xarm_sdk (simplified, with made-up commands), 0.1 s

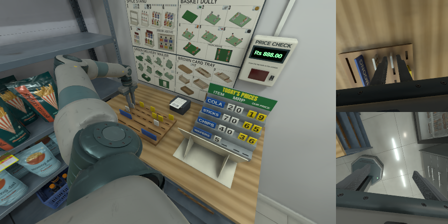R 458 -390 351, 0 0 -100, 0 -100 0, 128. L 291 867 49, 0 0 -100, 91 42 0, 27. Base. Head 57 41. Camera 99 73 640, 41 64 -65, 84 -54 0
right.set_servo_cartesian([457.6, -389.9, 350.9, -180.0, 0.1, 0.0])
right.set_gripper_position(850)
left.set_servo_cartesian([290.5, 867.3, 49.2, -179.8, 0.1, 114.7])
left.set_gripper_position(179)
base.move(0.0, 0.0, 0.0)
head.move(57.3, 40.6)

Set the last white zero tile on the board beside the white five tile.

right.set_servo_cartesian([457.1, -390.3, 351.0, -179.9, 0.1, 0.0])
left.set_servo_cartesian([289.5, 867.0, 48.8, -179.7, 0.1, 114.7])
left.set_gripper_position(0)
base.move(0.0, -0.1, 0.0)
